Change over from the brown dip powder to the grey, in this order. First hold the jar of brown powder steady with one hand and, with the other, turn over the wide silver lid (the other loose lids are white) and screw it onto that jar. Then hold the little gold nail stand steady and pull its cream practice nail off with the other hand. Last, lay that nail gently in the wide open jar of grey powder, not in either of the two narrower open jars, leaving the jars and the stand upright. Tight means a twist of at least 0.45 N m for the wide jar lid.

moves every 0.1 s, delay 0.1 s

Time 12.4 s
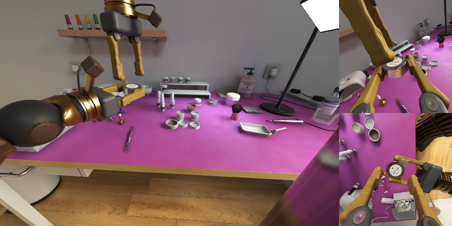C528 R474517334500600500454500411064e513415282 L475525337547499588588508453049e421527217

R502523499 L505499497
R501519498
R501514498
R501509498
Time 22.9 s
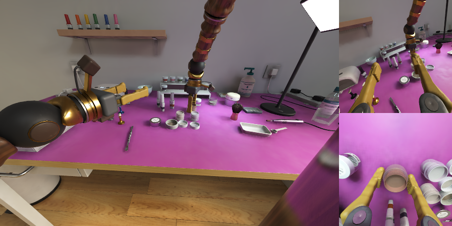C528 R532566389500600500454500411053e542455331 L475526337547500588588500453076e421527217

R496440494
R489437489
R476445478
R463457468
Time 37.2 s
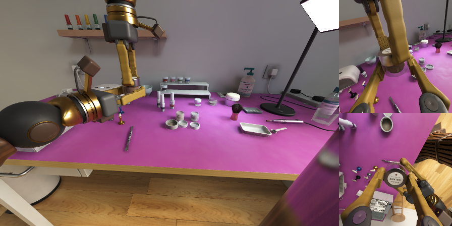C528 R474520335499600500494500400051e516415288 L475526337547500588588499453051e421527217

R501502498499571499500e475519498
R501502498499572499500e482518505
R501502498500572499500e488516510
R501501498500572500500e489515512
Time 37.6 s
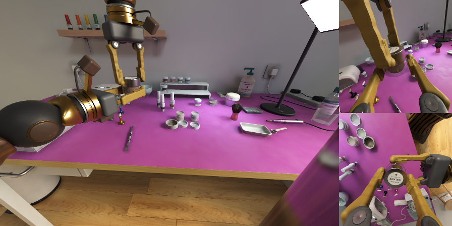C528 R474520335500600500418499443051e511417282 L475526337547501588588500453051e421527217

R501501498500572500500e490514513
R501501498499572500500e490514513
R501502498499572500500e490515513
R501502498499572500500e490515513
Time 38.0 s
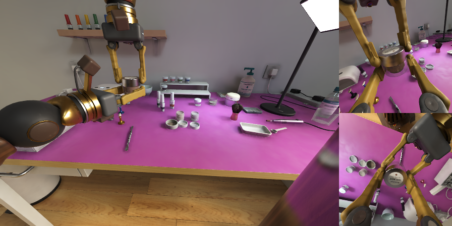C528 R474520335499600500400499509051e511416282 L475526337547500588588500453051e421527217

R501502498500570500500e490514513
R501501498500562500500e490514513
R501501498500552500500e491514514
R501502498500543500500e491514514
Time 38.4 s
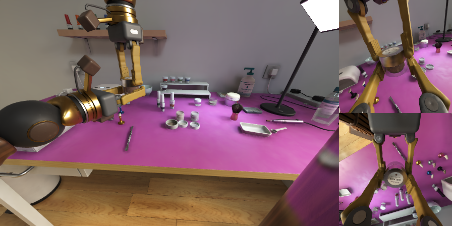C528 R474520334499600500438500579051e510416281 L475526337547500588588500453051e421527217

R501502498500537500500e492514515
R501501498500534500500
R501501498500532500500e489515512
R501501498500531500500e489515512
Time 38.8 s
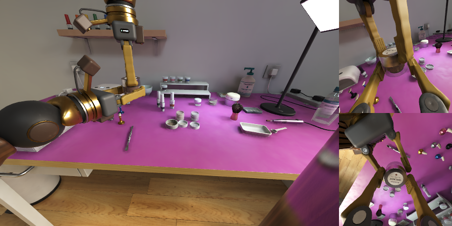C528 R474520334499600500470500595051e511416282 L475526337547500588588500453051e421527217

R501501498500531500500e491514514
R502502498500531500500e490514514
R501502498500531500500
R501502498500532500500e489515513
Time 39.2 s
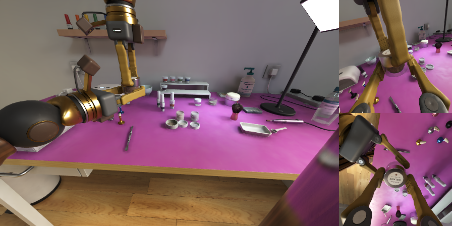C528 R474520334499600500504500600051e511416281 L475526337547500588588500453051e421527217

R501501498500532500500
R501501498500531500500
R502501498500531500500
R501502498500531500500
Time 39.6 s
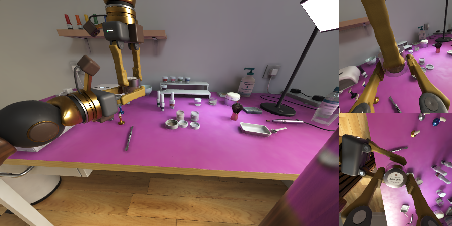C528 R474520335499600500538500593051e509417281 L475526337547500588588500453051e421527217

R501502498500530499500
R501502498500522500500
hold
R501501498
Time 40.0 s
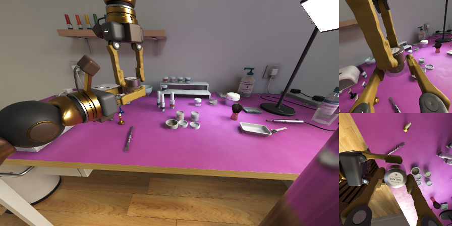C528 R474520335500600500564500577051e506418277 L475526337548500588588500452051e421527217

hold
hold
R502499498500500500500 L503498498
hold
R502500498
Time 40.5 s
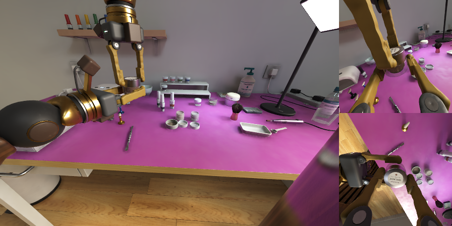C528 R474520335500600500565500576051e506418277 L475526337548500588588500452051e421527217

hold
hold
R502499498500500500500
R502499498
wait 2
R502500498500500500510
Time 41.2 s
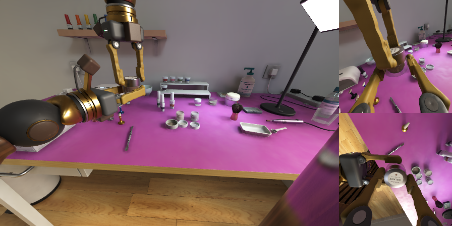C528 R474520335499600500565500576051e506418277 L475526337547500588588500453051e421527217

hold
hold
L505500497
R501499499500498500500 L505500497500500500500
R501500498500489499500
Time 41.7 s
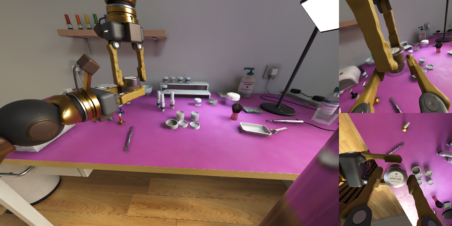C528 R474520335499600500565500576061e506418277 L475526337547500588588500453051e421527217

R501502498500476499500
R501502498500459500500
R501500499500447501500
R501499499500439501500
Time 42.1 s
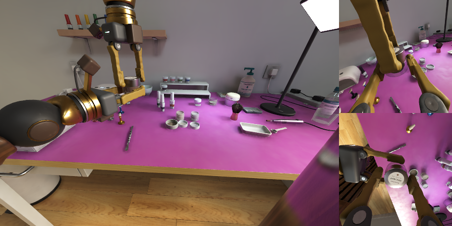C528 R474521334500600500546500589061e508418279 L475526337547500588588500453051e421527217

R501498499500436500500
R501499499500435500500
R501498499500435500500e514510536
R501498499500435501500
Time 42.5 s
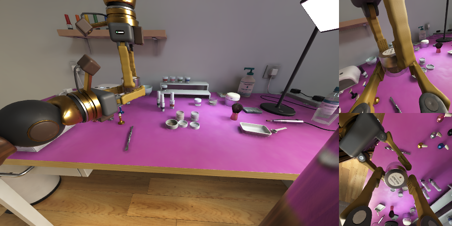C528 R474521334500600500469500595061e516415288 L475526337547500588588500453051e421527217

R501498499500436501500
R501499498500443501500
R501499498500453500500
R501499498500470500500
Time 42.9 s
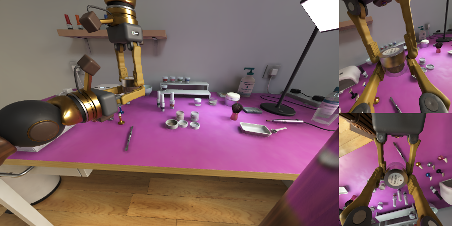C528 R474520334499600500419500559061e522415294 L475526337547500588588500453051e421527217

hold
hold
hold
hold
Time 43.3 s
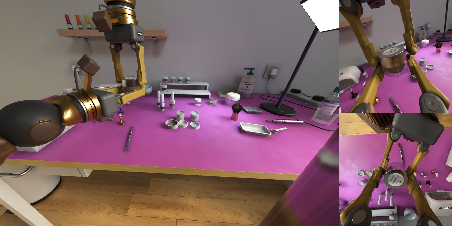C528 R474520334500600499407500536061e524416296 L475526337547500588588500453051e421527217

R501499499500500500475
hold
hold
hold
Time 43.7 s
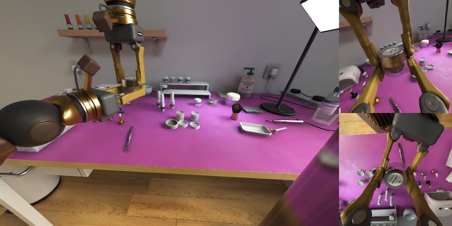C528 R474520334500600499407500536051e524416296 L475526337547500588588500453051e421527217

hold
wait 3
R502499498500506500500
R502499498500512500500
R501499499500520500500
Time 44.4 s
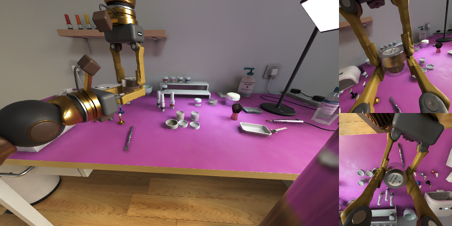C528 R474520334500600499408500538051e524416296 L475526337547500588588500453051e421527217

R501499499500525500500
R501499499500498500500 L503499498500499500500
hold
hold
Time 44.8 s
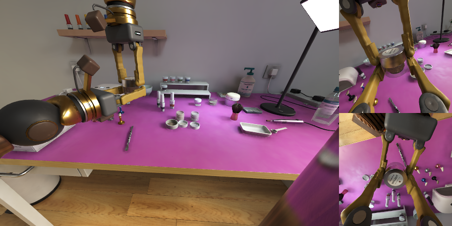C528 R474520334500600499413501550051e522415294 L476526337550500587587500450051e418523218

hold
hold
R502500498500501500500
R503499498500503500500
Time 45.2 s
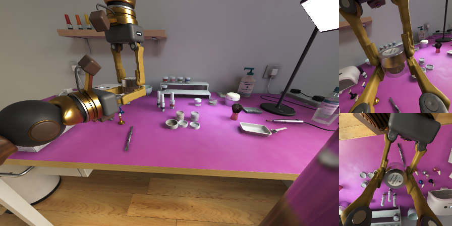C528 R474520334500600499409501542051e523416295 L475526337547500588588500453051e421527217

R503499498500505500500
R502499499500507500500
R502500499501508500500
R502499499501508500500
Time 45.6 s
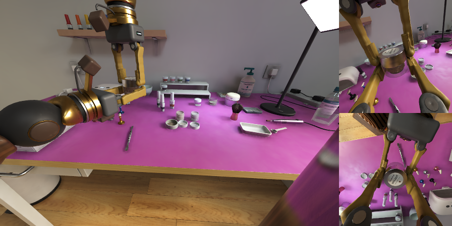C528 R474520334500600499411501546051e523415295 L476526337548500588588500452051e420526217

R502499499501507500500
R501499499500508500500
R501499500500509500500
R502499498500500500500 L504499497500500500500
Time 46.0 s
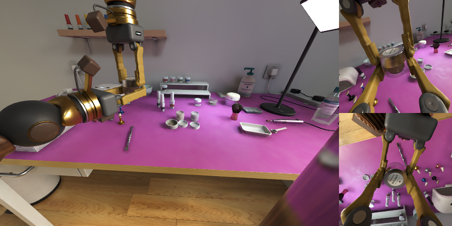C528 R474520334500600499414501551051e522415294 L476526337550500587587500450051e419524218

hold
hold
hold
hold
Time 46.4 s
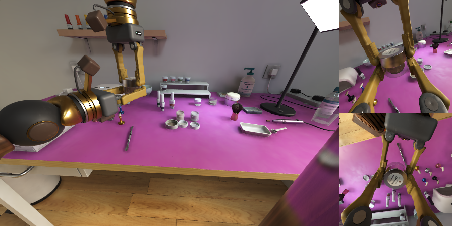C528 R475520334500600499414501551051e522415294 L476526337550500586586500450051e419523218

L503499498500500500525
L504499497
hold
hold
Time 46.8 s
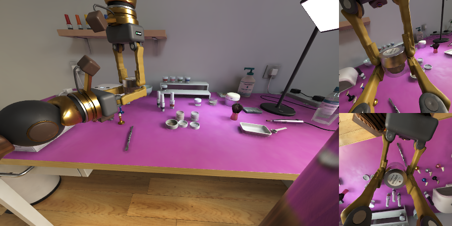C528 R475520334501600499414501551051e522415294 L476526337550500587587500450061e419523218

R501499500
R505499507
R511499516
R520500528
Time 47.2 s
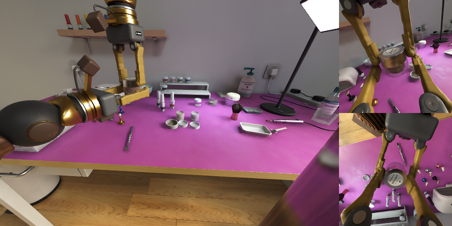C528 R475521334501600499414501551051e522415294 L476526337550500587587500450076e419524218

R528502539
R538506545
R545509548
R550513546501499500500
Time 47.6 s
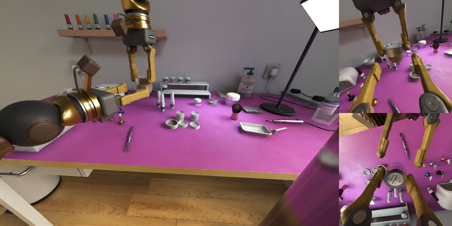C528 R482521346500600498414501551051e527418301 L476526337550500587587500450076e419524218

R553516545
R555517544e522531539
R556518544
R556518543
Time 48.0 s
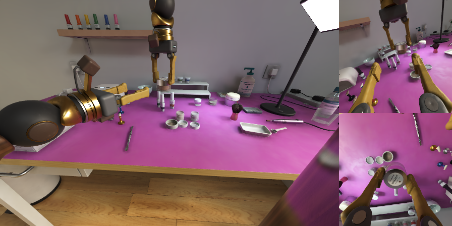C528 R498526361500600499413501550051e536422311 L476526336550500587587500450076e419524218

R556518543
R555518542
R555519542
R550526538
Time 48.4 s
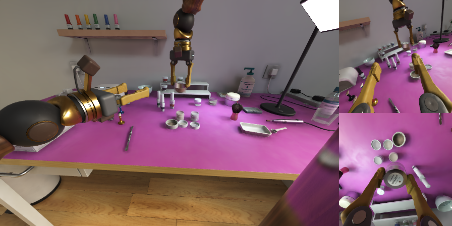C528 R518533377500600498413501550051e549432322 L476526337550500587587500450076e419524218

R544534532502500500500
R531542521
R519547511
R508546503
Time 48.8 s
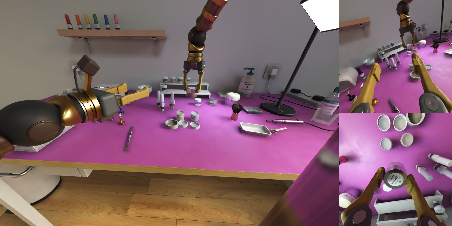C528 R531545388500600499413500550051e553444329 L476526337550500587587500450076e419524218

R503542499
R501535498
R502528498
R501521498
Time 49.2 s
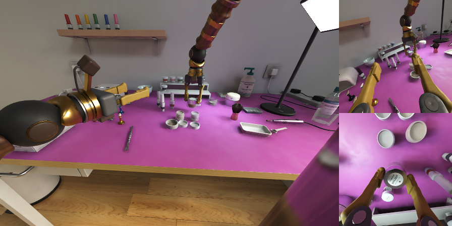C528 R532558389500600500413500550051e552451332 L476526337550500587587500450076e419524218

R501514498
R501508497
hold
hold
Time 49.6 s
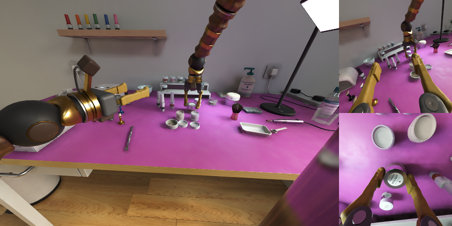C528 R532564389500600500413500550051e551456333 L476526336550500587587500450076e419524218

hold
R502500498500500500521
hold
hold
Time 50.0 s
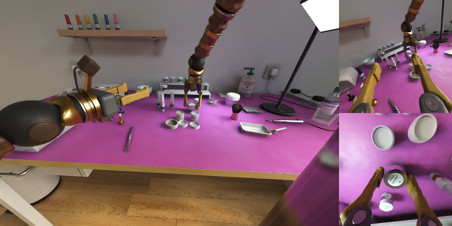C528 R532565389500600500413500550071e551456333 L476526337550500587587500450076e419524218

hold
R501496498 L504499496
R501488498e495509502 L499499490
R501477498500499500460 L494499481
R499463497500497500460 L489499472
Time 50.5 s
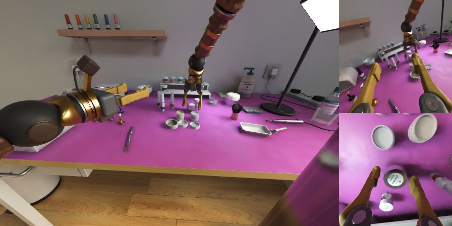C528 R532563389500600500413500550072e552454333 L475526336550500587587500450076e417524216

R494452495500493500460 L486500467
R478454490501488500500 L487500468
R460463484500485499500 L489499472
R445478478500482499460 L493499478
